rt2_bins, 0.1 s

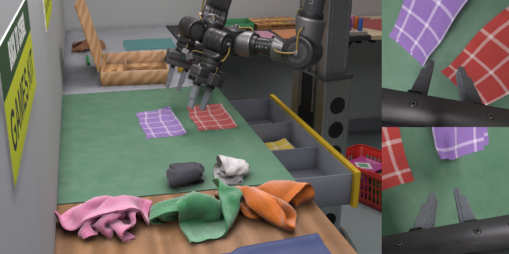R 402 -130 872, 32 -5 -95, 93 -16 32, 30. L 411 102 870, 35 2 -94, -90 -26 -34, 39. Base. Camera 1090 1719 1437, -35 -87 -34, -92 38 -1

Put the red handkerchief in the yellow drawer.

0 126 122 129 128 130 127 185 125 125 128 126 131 138 156 128 128 128
